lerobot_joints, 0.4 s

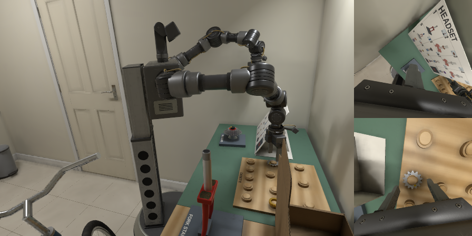R joints 97 30 -127 88 -57 7 -31, 561 -290 832, 0 0 -100, -1 -100 0, 72. L joints 124 2 -131 63 -71 47 -16, 631 140 1124, 0 0 -100, 30 -95 0, 0. Torso joints 734. Base. Camera 79 -1183 1390, 2 94 -33, 100 -5 -8
{"right_j1.pos": 96.5, "right_j2.pos": 29.6, "right_j3.pos": -126.7, "right_j4.pos": 87.6, "right_j5.pos": -56.9, "right_j6.pos": 6.8, "right_j7.pos": -31.1, "right_grip.pos": 65, "left_j1.pos": 123.7, "left_j2.pos": 1.9, "left_j3.pos": -131.1, "left_j4.pos": 62.8, "left_j5.pos": -70.6, "left_j6.pos": 47.4, "left_j7.pos": -15.9, "left_grip.pos": 0, "t1.pos": 734.1, "forward.pos": 0.0, "left.pos": 0.0, "turn_left.pos": 0.0}

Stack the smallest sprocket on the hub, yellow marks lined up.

{"right_j1.pos": 94.8, "right_j2.pos": 29.1, "right_j3.pos": -126.8, "right_j4.pos": 86.3, "right_j5.pos": -55.9, "right_j6.pos": 6.0, "right_j7.pos": -31.5, "right_grip.pos": 65, "left_j1.pos": 123.7, "left_j2.pos": 1.8, "left_j3.pos": -131.2, "left_j4.pos": 62.6, "left_j5.pos": -70.6, "left_j6.pos": 47.5, "left_j7.pos": -16.0, "left_grip.pos": 0, "t1.pos": 734.1, "forward.pos": 0.0, "left.pos": 0.0, "turn_left.pos": 0.0}
